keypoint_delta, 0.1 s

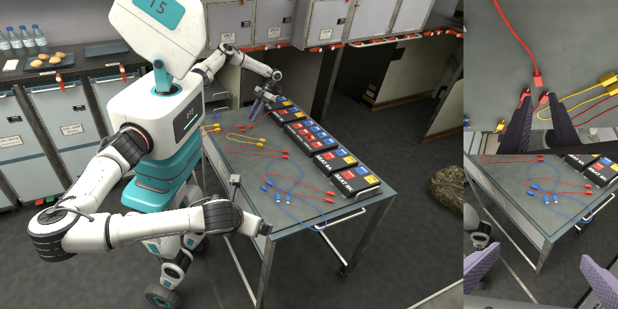R 50 660 499, 28 78 56, 90 0 -44, 128. L 122 851 1327, -44 84 -32, 58 0 -81, 26. Base. Camera 1728, 1 64 77, 100 -1 0

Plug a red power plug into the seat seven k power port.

R500500500 L501508500499500502499500502 B500500500
